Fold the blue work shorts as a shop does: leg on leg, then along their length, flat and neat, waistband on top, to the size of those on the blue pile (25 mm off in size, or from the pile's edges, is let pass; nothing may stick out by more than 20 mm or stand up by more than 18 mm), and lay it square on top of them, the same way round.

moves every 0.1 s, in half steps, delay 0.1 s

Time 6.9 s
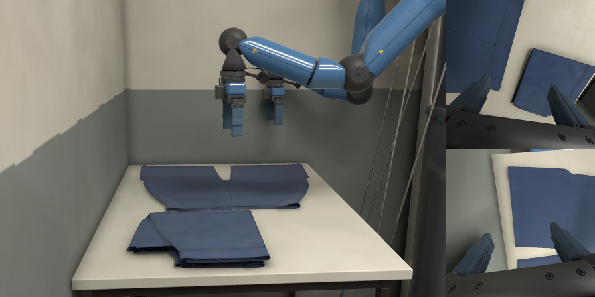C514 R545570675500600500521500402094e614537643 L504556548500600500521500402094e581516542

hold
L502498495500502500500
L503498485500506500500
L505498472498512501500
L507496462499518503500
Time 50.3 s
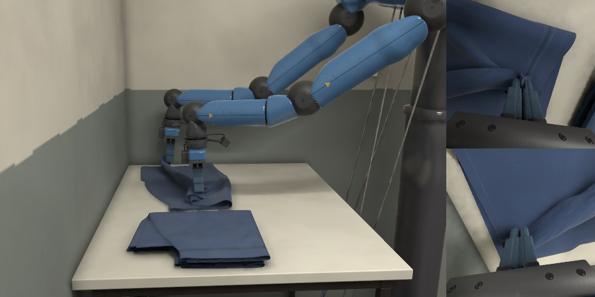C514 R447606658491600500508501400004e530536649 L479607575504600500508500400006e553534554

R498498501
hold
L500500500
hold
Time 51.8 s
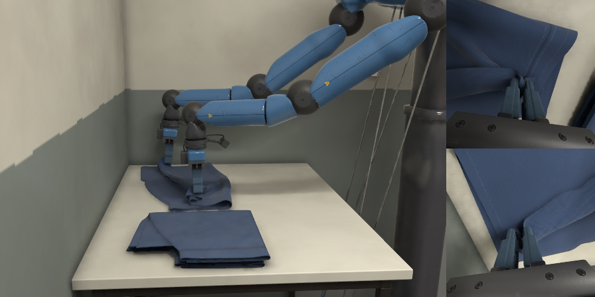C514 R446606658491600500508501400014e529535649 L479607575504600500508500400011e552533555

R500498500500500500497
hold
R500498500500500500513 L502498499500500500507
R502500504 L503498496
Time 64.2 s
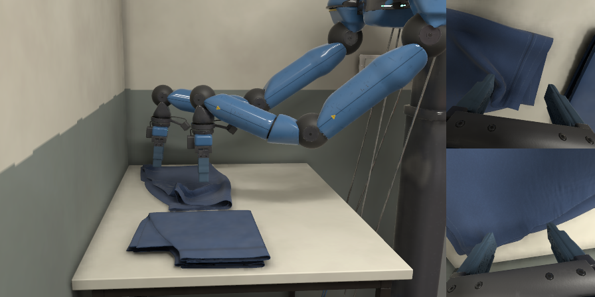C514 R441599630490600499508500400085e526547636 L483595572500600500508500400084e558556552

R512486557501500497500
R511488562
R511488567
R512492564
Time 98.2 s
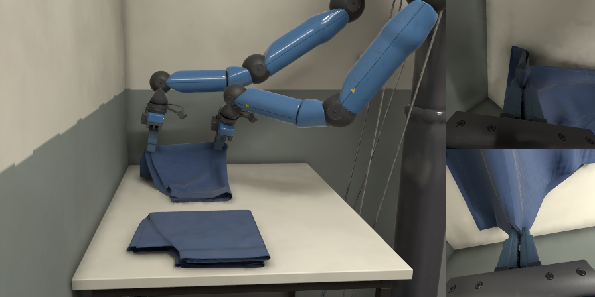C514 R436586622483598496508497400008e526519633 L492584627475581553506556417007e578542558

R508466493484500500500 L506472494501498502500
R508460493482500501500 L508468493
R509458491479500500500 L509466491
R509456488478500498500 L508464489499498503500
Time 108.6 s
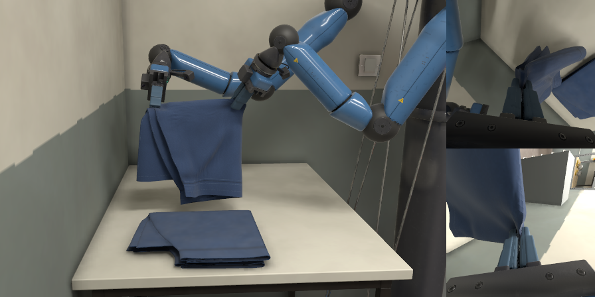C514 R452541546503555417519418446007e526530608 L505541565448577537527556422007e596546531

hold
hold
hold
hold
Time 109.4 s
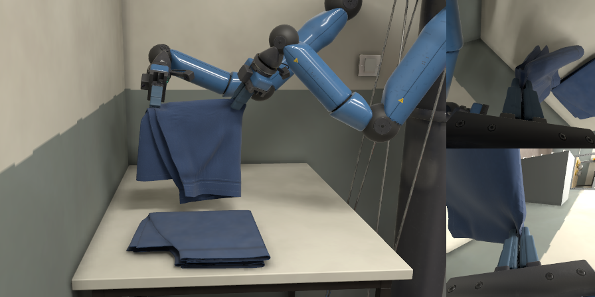C514 R452541546503555417519418446007e526530608 L505541565448577537527556422007e596546531

hold
hold
hold
hold
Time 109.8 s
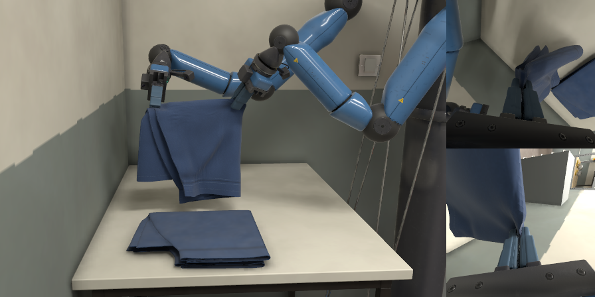C514 R452541546503555417519418446007e526530608 L505541565448577537527556422007e596546531

hold
hold
hold
hold
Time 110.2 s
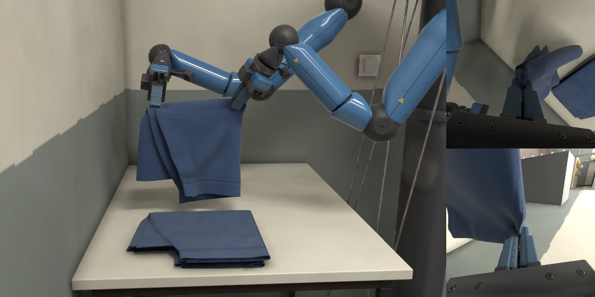C514 R452541546503555417519418446007e526530608 L505541565448577537527556422007e596546531

hold
hold
hold
hold
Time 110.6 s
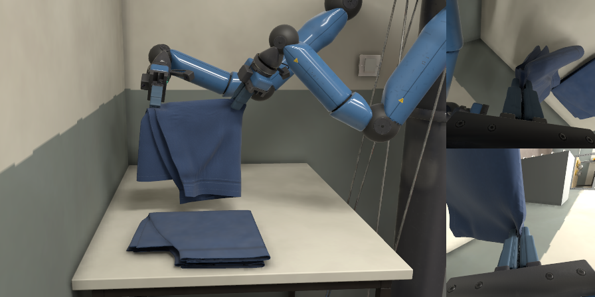C514 R452541546503555417519418446007e526530608 L505541565448577537527556422007e596546531

hold
hold
hold
hold
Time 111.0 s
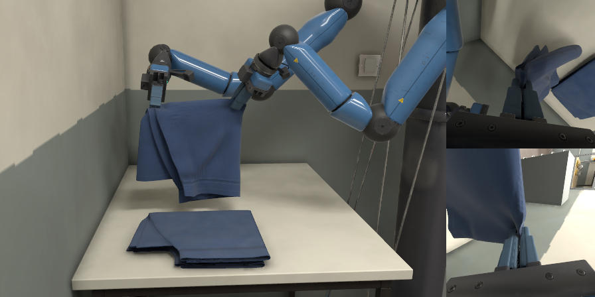C514 R452541546503555417519418446007e526530608 L505541565448577537527556422007e596546531

hold
hold
R501498498 L501500496
R503500495498502500500 L502500491498502500500
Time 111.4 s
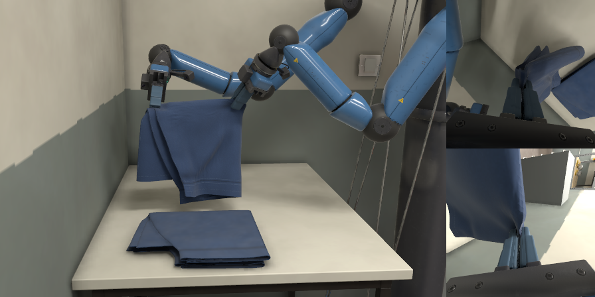C514 R452541546503555417519418446007e526530608 L505541565448577537526556422007e596546531

R502500491 L503498487496502501500
R502498489498502500500 L504498485496502501500
R501498487498504500500 L505500480494502499500
R503500487498504499500 L504500476494502499500
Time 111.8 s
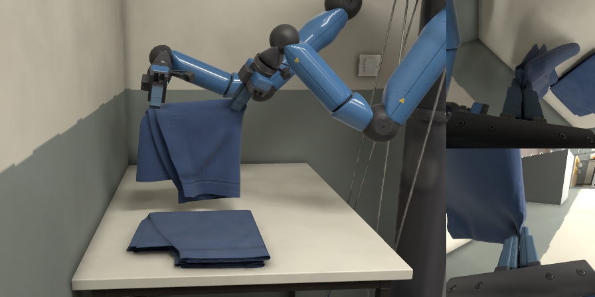C514 R452541544502555416518417447007e527531607 L505541562448578536525554420007e596546530

R503498485496504499500 L504498474492502500500
R502498483496504501500 L505500472492502500500
R504500481496504501500 L506500468490502500500
R503500477496506499500 L506500466490504500500
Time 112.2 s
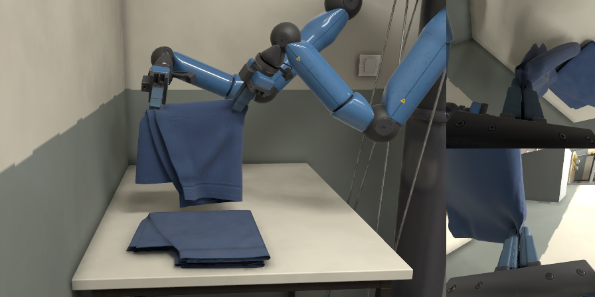C514 R453541541500553415516416448007e529532606 L506541556449580533524550417007e596546529

R504500474496506499500 L507500461490504500500
R504500472496506501500 L507500459488504501500
R503500470494508499500 L506500457486504501500
R505500468494508499500 L508502455485506499500
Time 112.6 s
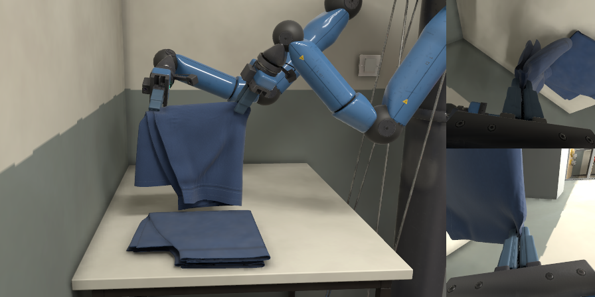C514 R453542535495550414513415450007e531534604 L507542547449582527520541411007e596547526

R505500468494508499500 L507502453487506499500
R504500466494508499500 L507500453488504501500
R504500466494506499500 L508500455486504501500
R504500466496506499500 L508500455486506501500
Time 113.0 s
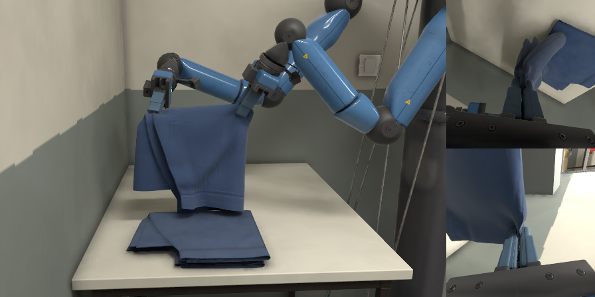C514 R454542528491547412510413452007e533535602 L508542538450584521517534407007e596547524

R504500464496508499500 L507500453485506499500
R504500464494508501500 L506500455485504499500
R504500464494508501500 L506498455486504501500
R504500464494508499500 L507500453486504501500
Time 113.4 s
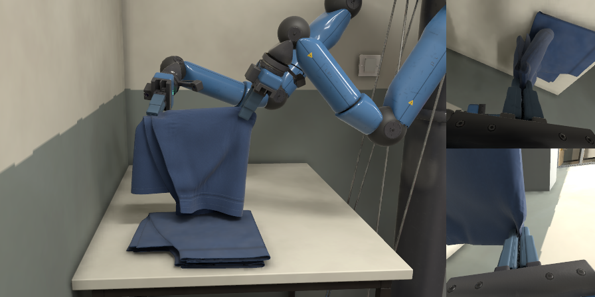C514 R455542520487544411507411455007e535536599 L510542528451586514513523404007e596547521

R506500464494508499500 L507500453485504499500
R506500464494508499500 L508500455485506499500
R503498462496506499500 L506498455485506499500
R503500462496506501500 L505500453484504500500
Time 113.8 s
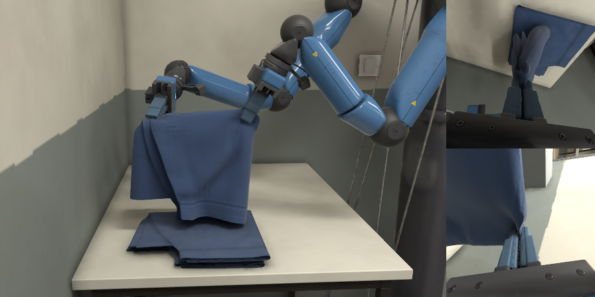C514 R456543511481540410504409459007e538537595 L511543516452587506509512401007e597547518

R505498460496506501500 L505500453481500498500
R505500460 L508500455481498496500
R505498460496502501500 L506498455480500495500
R505500460 L506498455478500495500
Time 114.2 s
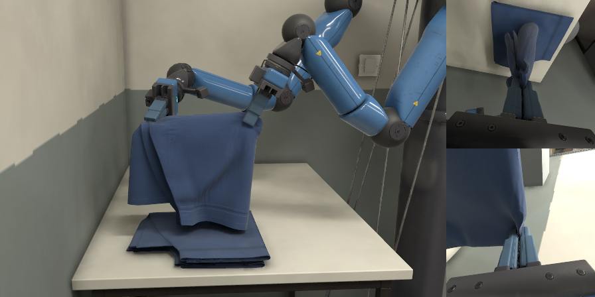C514 R456543503478538410503408460007e538536592 L512543507453588496509500400007e597547517

R504500458498504500500 L505498453479498497500
R504498458498504500500 L505500453479498497500
R506498455497502503500 L505500453478500495500
R504498456497502503500 L506498455480500495500
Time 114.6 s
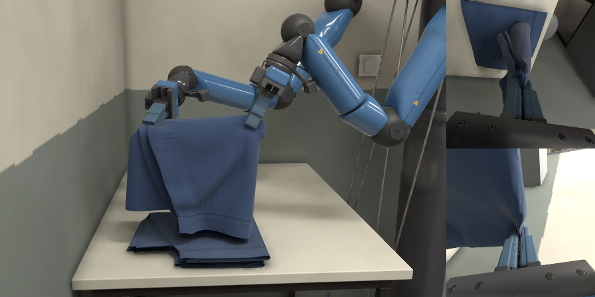C514 R457543492476536410503408462007e538533586 L513543495456588480508482402007e596546516

R505500453498504500500 L506498455480498495500
R503498454498504500500 L506498455478498495500
R506500455496502501500 L504498456479500497500
R504498458496502501500 L504498458481500496500
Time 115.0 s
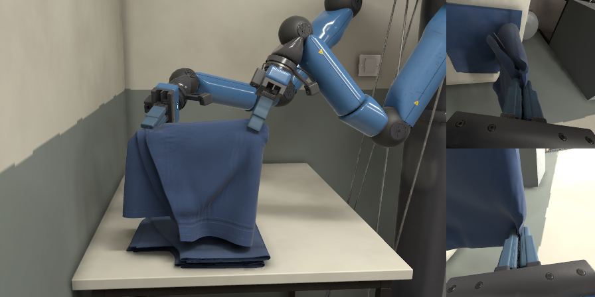C514 R458543483474535410503407463007e538531582 L514543486460586468508469405007e596546515

R505498460 L505500460481498496500
R503498462498502500500 L504498464483498496500
R504500466498502500500 L505498468485500497500
R503498468498502500500 L503498470485500497500
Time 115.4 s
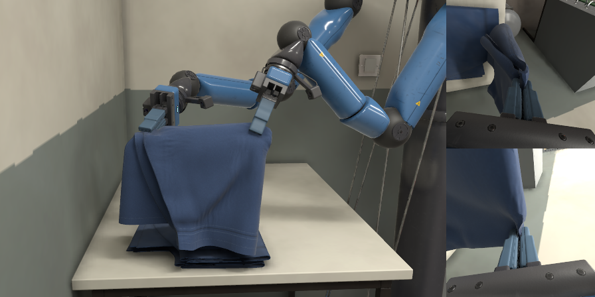C514 R458544473473533410503406465007e537525576 L514543476463581455507454411007e597547514

R503498470498502500500 L504500474487500497500
R504498474 L503498479489498498500
R504498481498502500500 L504498481491498498500
R502498483 L502498483491500498500
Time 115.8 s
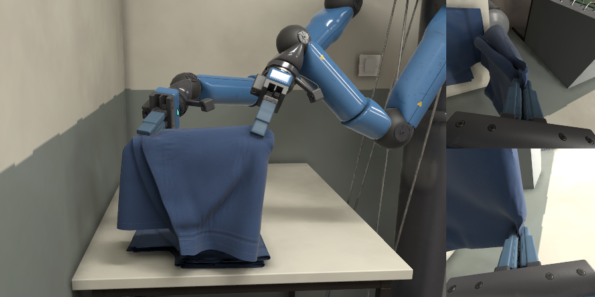C514 R459544467472532410503406466007e536522573 L515544471464578449507447415007e597547514

R503498485 L501498487494500499500
R502498489 L502498491496500499500
R501498494 L503498495
L502498500498500500500
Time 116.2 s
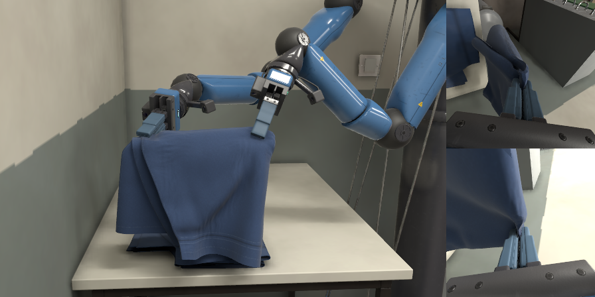C514 R459544464472532410502406466007e535520570 L515544468465576445506443418007e598547514

hold
hold
hold
hold
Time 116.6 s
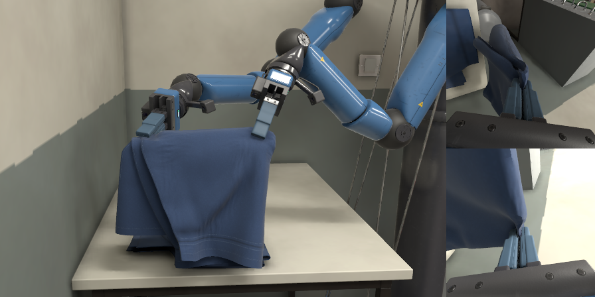C514 R459544464472532409502406466007e535520570 L515544468465576445506443418007e598547514

R500496500 L500496500
hold
hold
hold
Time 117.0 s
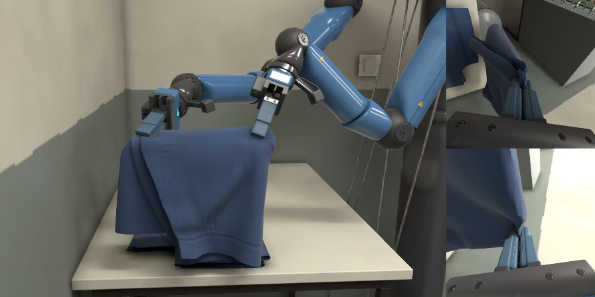C514 R459543463472532409502406466007e535519570 L515543468465576445506443418007e598547514

hold
hold
hold
hold
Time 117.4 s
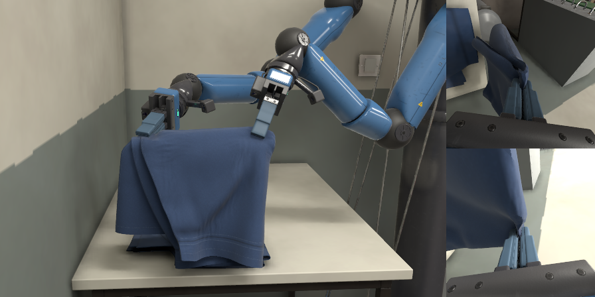C514 R459543463472532409502406466007e535519570 L515543468465576445506443418007e598547514

hold
hold
hold
hold
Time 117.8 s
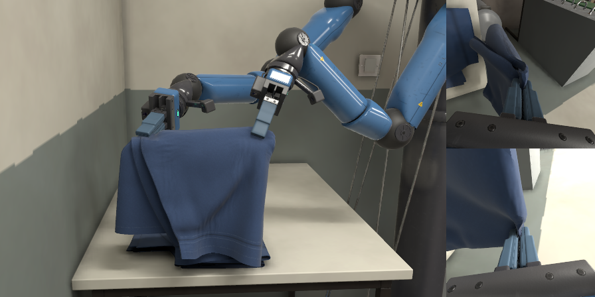C514 R459543463472532410502406466007e535519570 L515544468465576445506443418007e598547514

hold
hold
hold
hold
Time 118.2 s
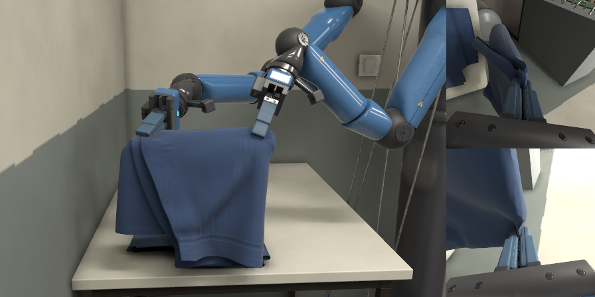C514 R459543463472532410502406466007e535519570 L515544468465576445506443418007e598547514

hold
hold
hold
hold
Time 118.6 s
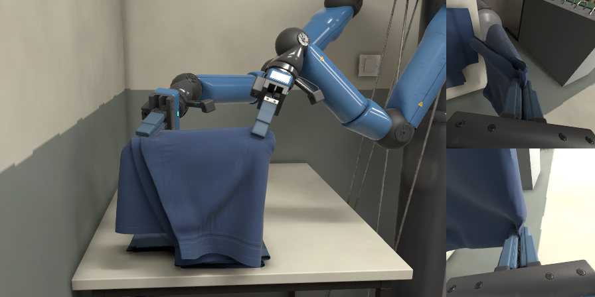C514 R459543463472532410502406466007e535519570 L515544468465576445506443418007e598547514

hold
hold
hold
hold
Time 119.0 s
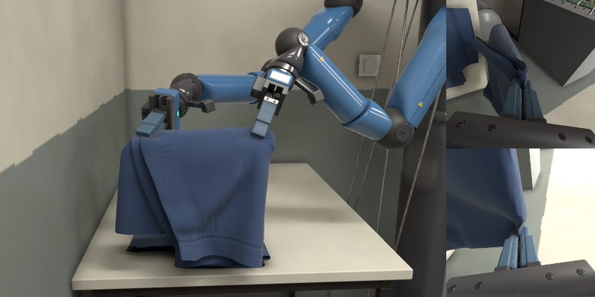C514 R459543463472532410502406466007e535519570 L515544468465576445506443418007e598547514

hold
hold
hold
hold
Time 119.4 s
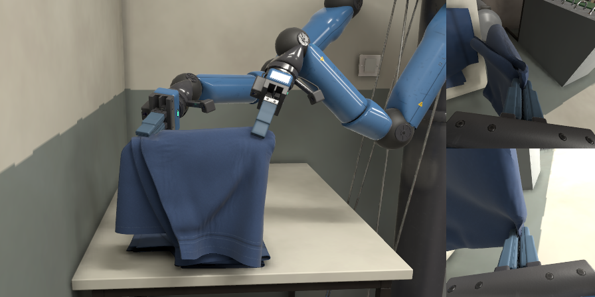C514 R459543463472532410502406466007e535519570 L515544468465576445506443418007e598547514

hold
hold
hold
R502504500 L502502501498500500500
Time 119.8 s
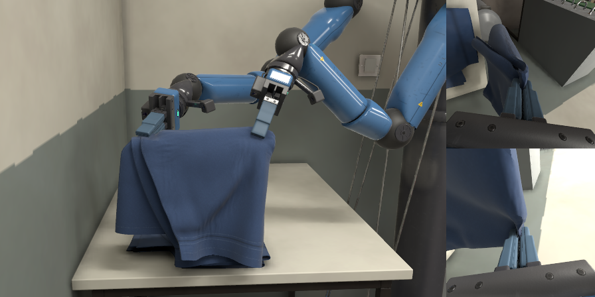C514 R459543463472532410502406466007e535519570 L515544468465576445506443418007e598547514

R502508500500502502500 L502508501
R500514502 L500514502496500499500
R500518502502500500500 L500518502
R500522502 L500522502494498499500
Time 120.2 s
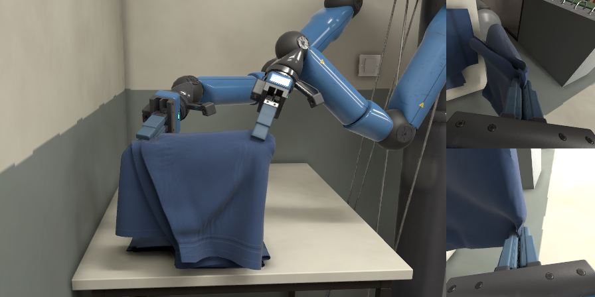C514 R459546463471532410503406466007e536520570 L515546468465575444506442419007e599548514

R499524504502500500500 L501526504491498498500
R499528506502500501500 L501528506493500498500
R499526506502500501500 L501526506493500498500
R500524510 L502524510494498499500
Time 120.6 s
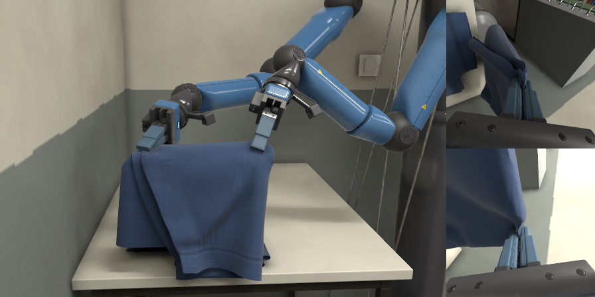C514 R459551464471534410503407464007e535519569 L514551469467573440506438422007e602549516

R499520515502500500500 L501520514494498499500
R501520520504500499500 L499518521
R500518525 L500516525496500499500
R497516530502498500500 L499516531496500499500
